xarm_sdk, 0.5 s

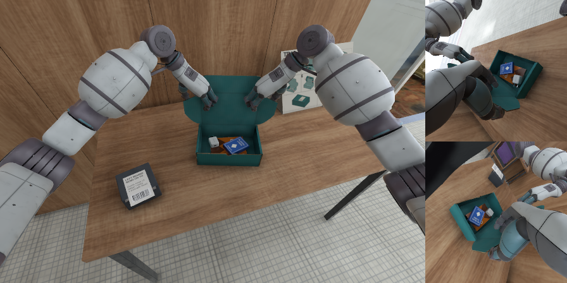R 802 -165 1004, 37 1 -93, -35 93 -14, 58, tips 20 19 153, 29 97 155, 7 97 155. L 799 88 1004, 39 2 -92, 31 94 15, 60, tips 20 -18 153, 30 -98 155, 6 -98 155. Base. Head 2 48. Camera 191 3 1449, 67 3 -74, 4 -100 0
right.set_servo_cartesian([802.3, -165.0, 1004.4, -171.7, 20.4, -156.3])
right.set_gripper_position(414)
right.move_thumb(19.6, 18.8, 153.3)
right.move_index(29.5, 96.9, 154.9)
right.move_middle(6.7, 97.5, 154.9)
left.set_servo_cartesian([798.6, 87.9, 1004.1, 170.9, 20.9, 158.4])
left.set_gripper_position(425)
left.move_thumb(19.8, -18.2, 153.3)
left.move_index(30.0, -97.7, 154.6)
left.move_middle(6.3, -98.4, 154.9)
base.move(0.0, 0.0, 0.0)
head.move(2.3, 47.6)

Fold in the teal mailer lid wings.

right.set_servo_cartesian([792.3, -161.7, 1007.9, -176.3, 22.2, -169.2])
right.set_gripper_position(405)
right.move_thumb(22.5, 19.7, 153.3)
right.move_index(29.4, 97.1, 154.9)
right.move_middle(5.1, 96.5, 153.9)
left.set_servo_cartesian([788.5, 83.1, 1008.0, 175.9, 22.1, 171.4])
left.set_gripper_position(420)
left.move_thumb(22.2, -18.9, 153.3)
left.move_index(30.0, -97.9, 154.6)
left.move_middle(5.7, -97.6, 153.8)
base.move(0.1, 0.0, 0.0)
